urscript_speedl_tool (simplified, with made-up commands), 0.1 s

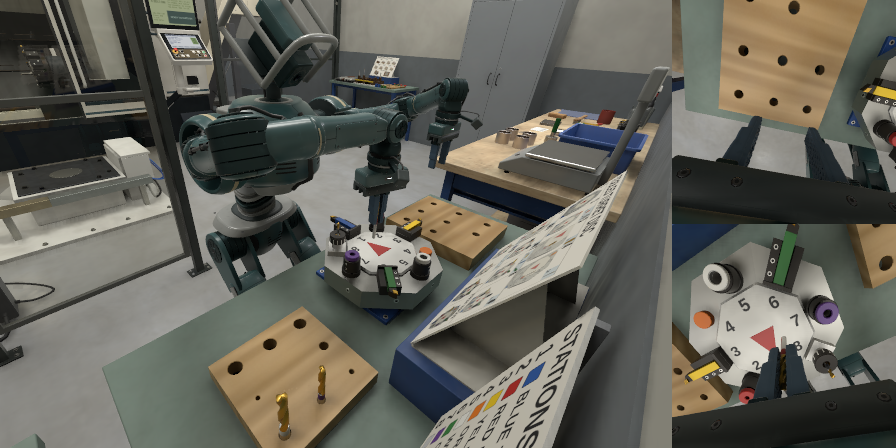R 107 348 616, -1 100 0, -87 -1 -50, 7. L 330 312 921, -1 100 0, -71 0 -70, 53. Base. Camera 1350, 2 51 86, 100 -4 0

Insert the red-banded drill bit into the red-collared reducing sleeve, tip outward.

right: speedl(in_tool([-0.197, -0.177, -0.020, 0.00, 0.00, 0.00]), a=5)
right: rq_move(254)
left: speedl(in_tool([0.000, 0.000, 0.000, 0.00, 0.00, 0.00]), a=5)
left: rq_move(133)
set_base([0.000, 0.000, 0.00])
